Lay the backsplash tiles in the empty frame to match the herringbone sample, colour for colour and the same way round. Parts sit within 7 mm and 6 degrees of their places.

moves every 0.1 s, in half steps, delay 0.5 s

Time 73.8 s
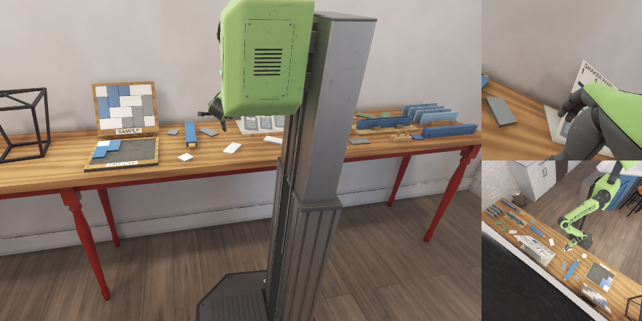C530 R492626549507590544513456589064t515507625i524586626m506586625r490540567e530546540

B432500500
B430500500
B428500500
B426500500
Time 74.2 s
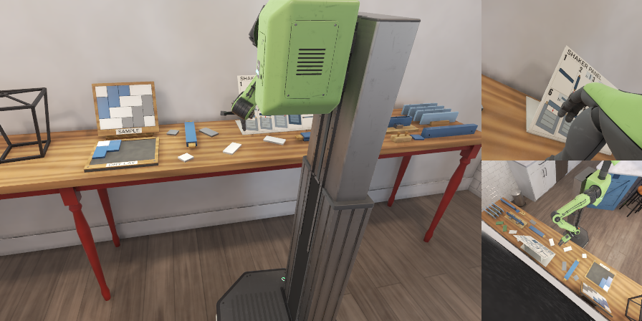C530 R516626553507590544513456589064t515507625i524586626m506586625r490540567e554546544

B425500499
B425500499
B426500499
B426500500
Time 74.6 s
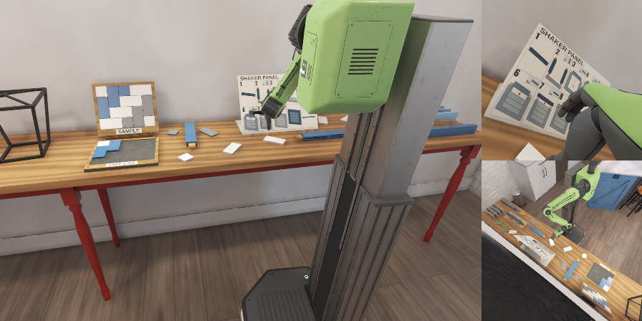C530 R545626557507590544513456589064t515507625i524586626m506586625r490540567e584546548

B427500500
B429500500
B431500500
B434500500
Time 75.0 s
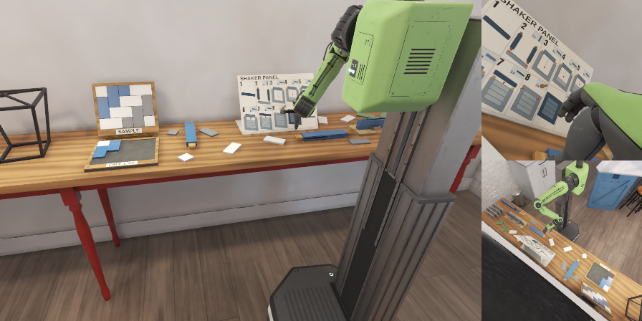C530 R577626562507590544513456589064t515507625i524586626m506586625r490540567e616546553

B437500500
B440500499
B444500499
B448500500
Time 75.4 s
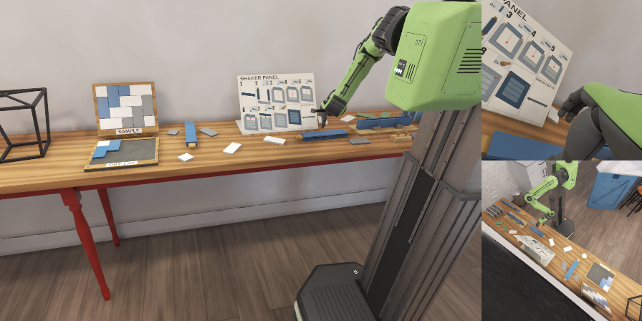C530 R608626566507590544513456589064t515507625i524586626m506586625r490540567e646546557

B453500500
B458500500
B464500500
B469500500
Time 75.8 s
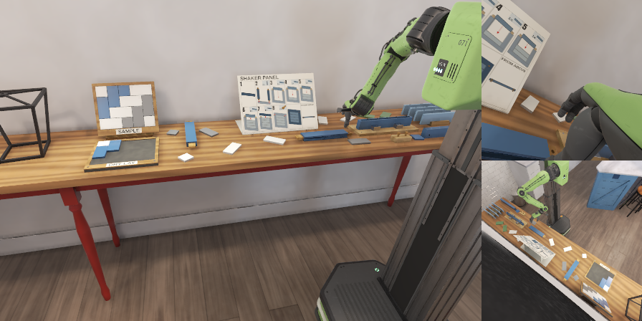C530 R635626570507590544514456589064t515507625i524586626m506586625r490540567e672545561

B474500500
B480500500
B486500500
B493500500
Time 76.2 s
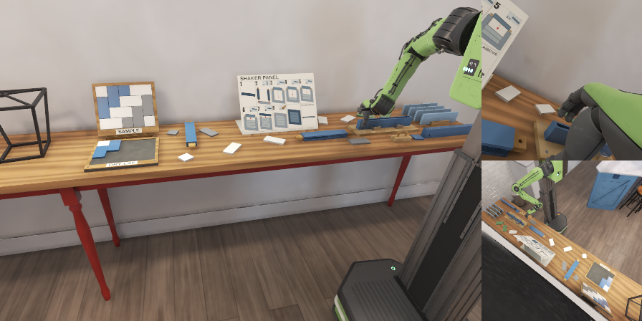C530 R654626573507590544514456589064t515507625i524586626m506586625r490540567e690545564

B496500496
B492500484
B483501466
R508500501 B475501450
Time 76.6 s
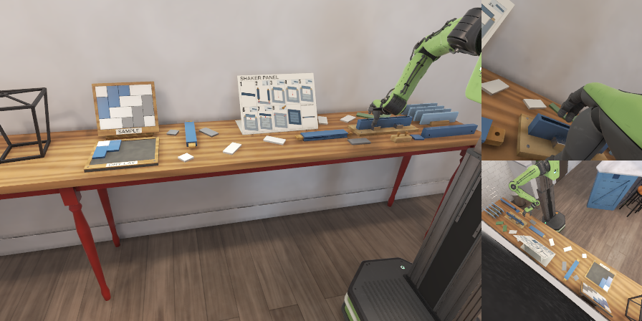C530 R664626575507590544514456589064t515507625i524586626m506586625r490540567e699545565

B469502440
B466502436
R502498499 B466502437
B470502444
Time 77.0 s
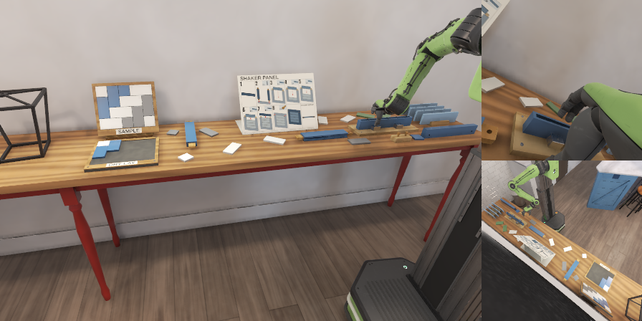C530 R670626576509590544516456588064t515507625i524586626m506586625r490540567e709546566

B477501456
R497500500 B486501474
R493500501 B495500490
R490500501
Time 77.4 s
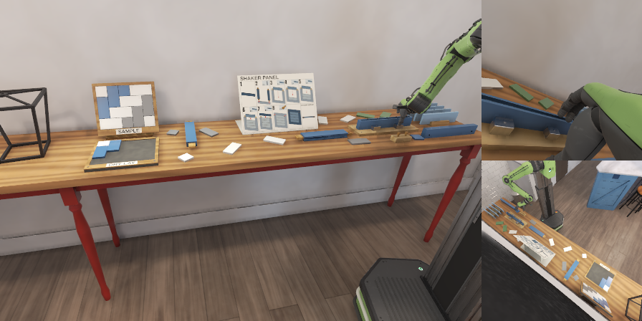C530 R709626581516590541532456584064t515507625i524586626m506586625r490540567e745545563

hold
hold
hold
hold
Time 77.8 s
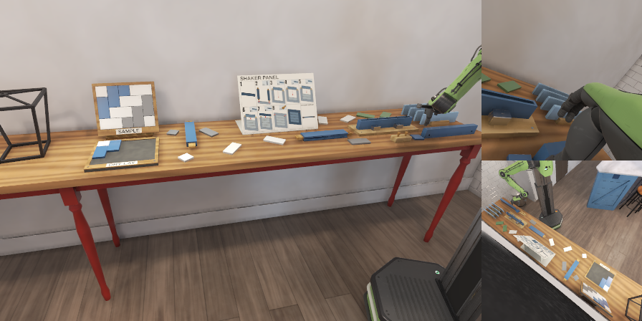C530 R733626580520590539541456580064t515507625i524586626m506586625r490540567e762545560

hold
hold
R498516504491494489500
R498534510482488479500
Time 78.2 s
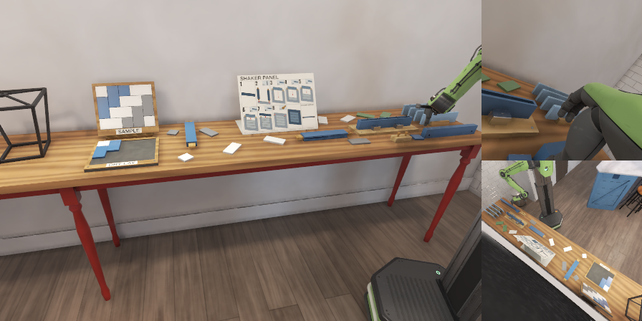C530 R731626580521590539541456580064t515507625i524586626m506586625r490540567e761546560

R498540513478486474500
R498540513478484474500
R498540513478484474500
R496540511476484475500
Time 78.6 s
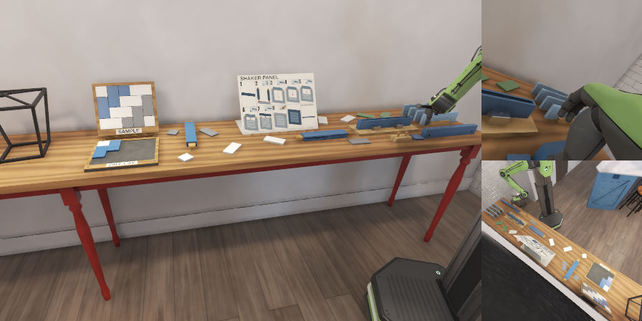C530 R731626580521590539540456580064t515507625i524586626m506586625r490540567e762546559

R496538511478482477500
R496538511476480478500
R496540511476480478500
R498542510478482480500
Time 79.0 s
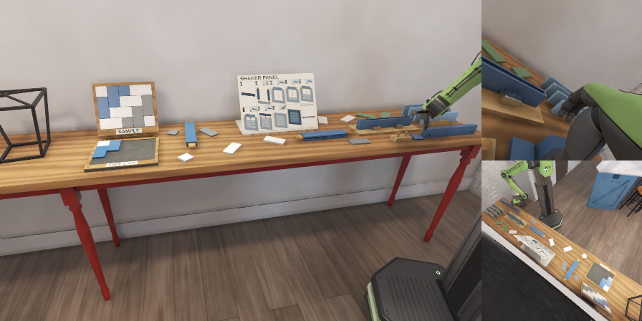C530 R732635582535590527523464590064t515507625i524586626m506586625r490540567e763552556

R498542507480486486500
R498540504482490491500
R500524500490494498500
R500508500497498500500
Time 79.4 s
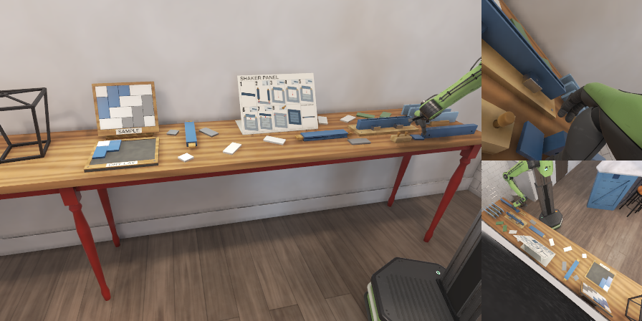C530 R731644584548586518505477597064t515507625i524586626m506586625r490540567e763559553

hold
hold
hold
hold
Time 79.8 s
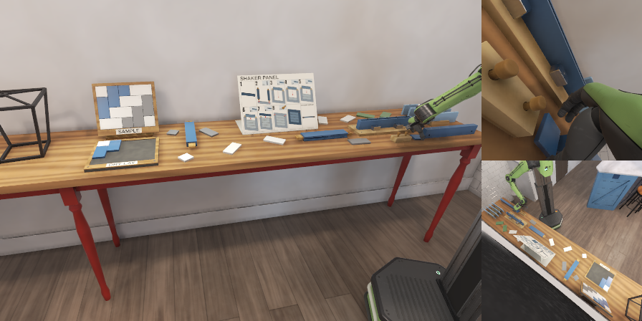C530 R731652586555583511494491599064t515507625i524586626m506586625r490540567e762564549

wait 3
Rt500508500i500493500m500491500
R500502500t500511500i500489500m500488500
R500504500t500511500i500489500m500489500
Rt500503500i500495500
R500502500500500500500t502500500i500498500m500499500r500500499
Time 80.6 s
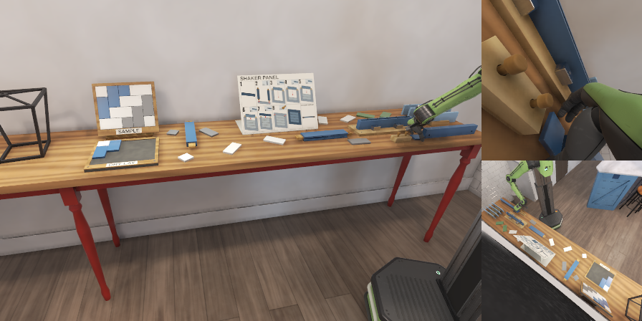C530 R731652586555583511494491599064t515507625i524586626m506586625r490540567e762564549

Rt502506499i500495499m500498499r500500498
Rt502512498i500493498m500496498r500500497
R499502498t502513498i500492499m500495498r500500497
R490500488498504501500t502515498i499490499m500493499r500500497
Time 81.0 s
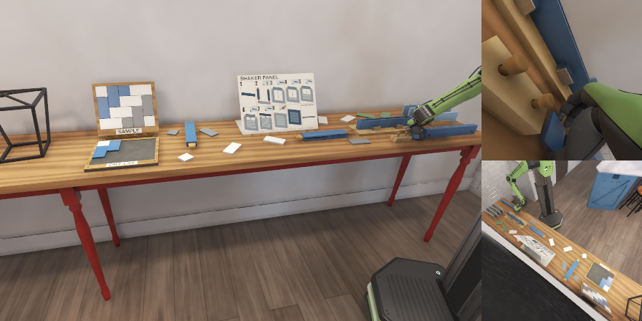C530 R731653585555583510494491599045t514516625i524578626m506574626r490540567e762565549

R481498477498508501500t502514498m500493499r500500497
R477498473498510501500r500500497
R476500475498510501500t502515498i499489499r500500497
R487500485t502511499i499490499r500501497
R495500494t502505500i499492499m500503501r500501497
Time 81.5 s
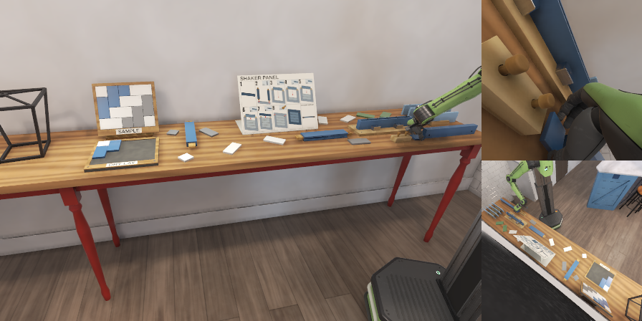C530 R731653585555583510495491600043t514517624i524577625m506573625r490540563e762565549

Rt501502500i499493499m500504501r500501499
Rr500501501
Ri500496499m500501500r500500501
Rt500502500i500499500m500499500
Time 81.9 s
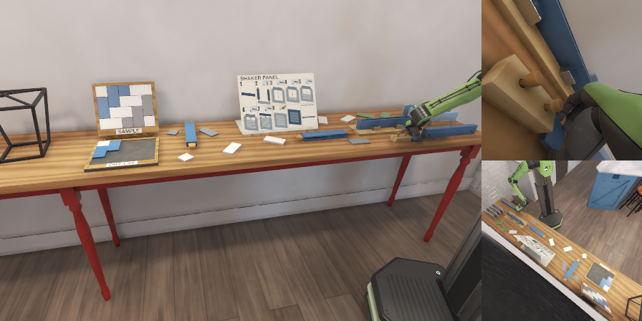C530 R726652580554584506501492600039t514518624i524578626m506566624r490541559e760570546

Rt501500500i500501500r500500499
Rt500499500i500503500m500501500r500500499
Rt500497500i500504500m500503500
Rt500496500i500504500m500505500
Rt500491500i500509500m500515501r500499504
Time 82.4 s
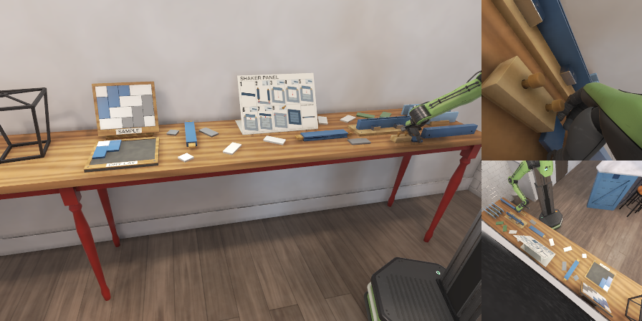C530 R726653580554584506501492600043t514515625i524578626m506569625r490542558e760570546

Rt501494500i500505500m500514501r500499506
Rr500499506
Rr500500504
Rr500500503
Rm500501500
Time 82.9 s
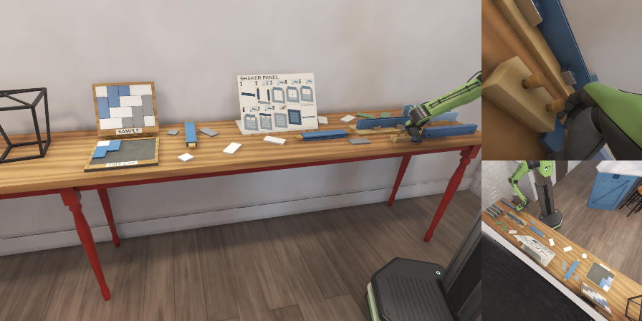C530 R726653580554584506501492600055t514511625i524584626m506576625r490541558e760570546

hold
hold
hold
Rt502499500
R500498500t502499499
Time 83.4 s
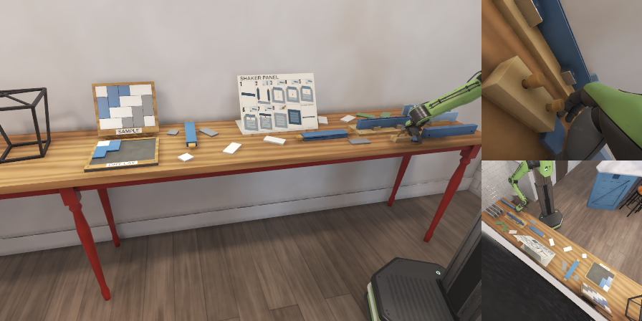C530 R726653580554584506501492600064t514508625i524586626m506586625r490540566e760570546

R502486499503500500500
R500474500506500498500
R499462498507498496500t499500500
R499456498509496495500
R502470499
R502490499
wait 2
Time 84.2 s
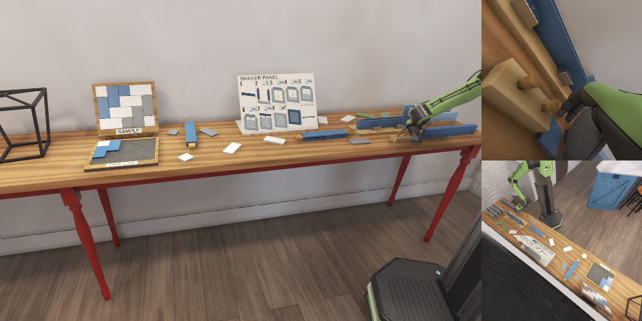C530 R726649580555583508501490599065t516507624i524586626m506586625r490540566e761567548

B496500500
B487500500
B478500500
R506498498500500500500 B479500500
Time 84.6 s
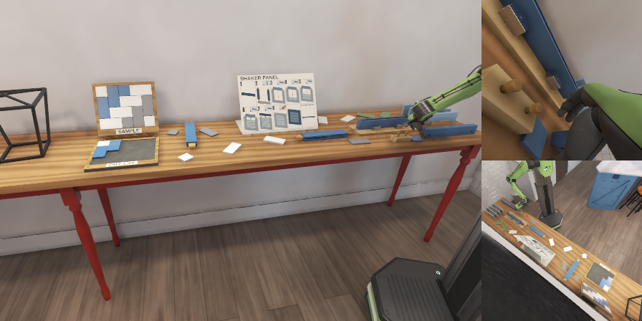C530 R726644579556582512499486599065t515507624i524586626m506586625r490540566e761565550

R504498499
hold
hold
hold
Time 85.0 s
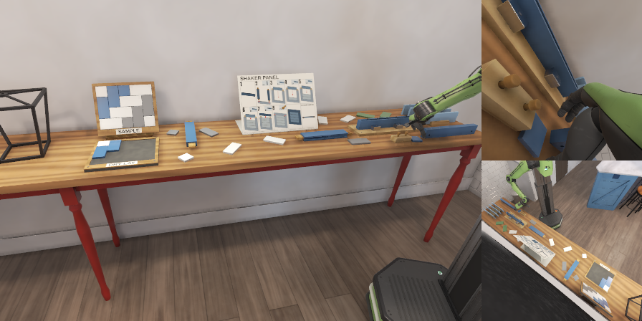C530 R730644579557582512499486599065t515507624i524586626m506586625r490540566e765565549

hold
hold
hold
hold
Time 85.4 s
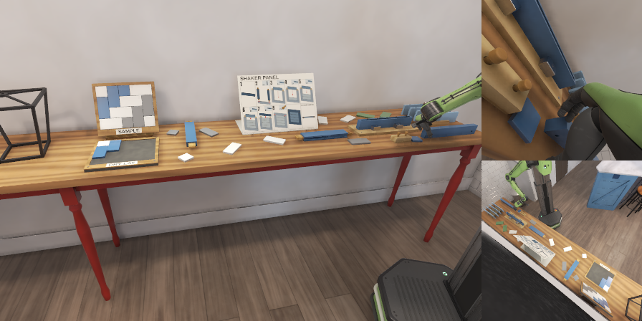C530 R733644578557582512499486599065t515507624i524586626m506586625r490540566e768565548

hold
hold
R496502501502498514500
R488506502503494529500
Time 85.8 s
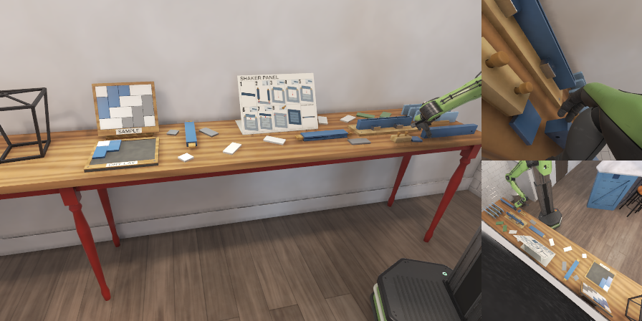C530 R734644578557582512499486599065t515507624i524586626m506586625r490540566e768565548

R484506503501494536500
R484508503500494537500
R485508504497496537500
R484508506494498536500
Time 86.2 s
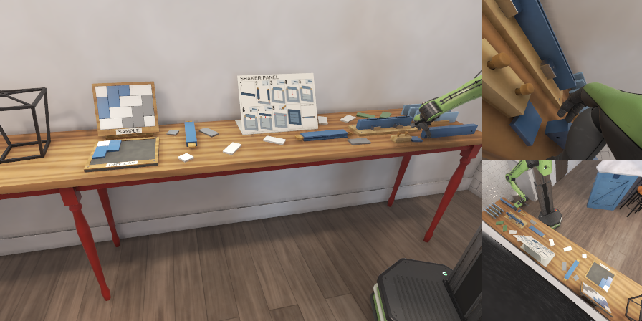C530 R733644578553584513499486599065t515507624i524586626m506586625r490540566e768564549

R484510506490498535500
R485514504486500533500
R490524503485502526500
R497532503486502517500
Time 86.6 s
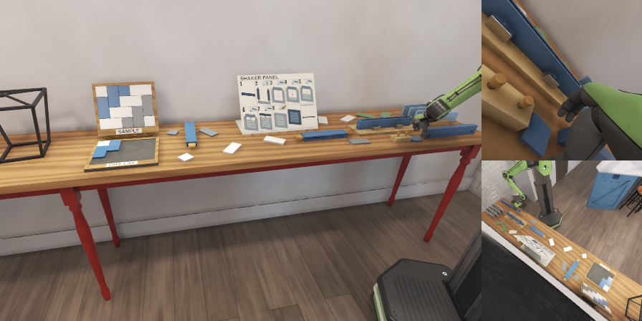C530 R729646579529595514499486599065t515507624i524586626m506586625r490540566e770554554

R500522500491502511500
hold
R500500500
hold
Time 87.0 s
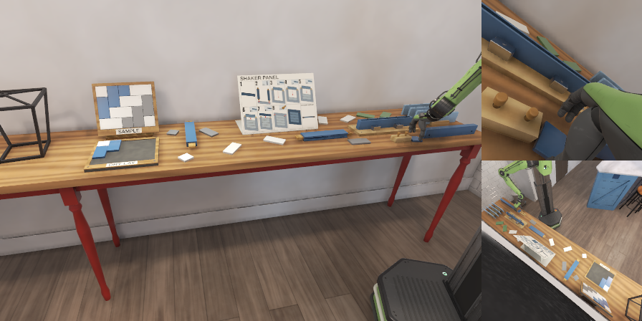C530 R725650580506600505501495600065t515507624i524586626m506586625r490540566e767545560

hold
hold
R500502500t500510501i500493500m500492500
R500504500t500513501i500490500m500488500
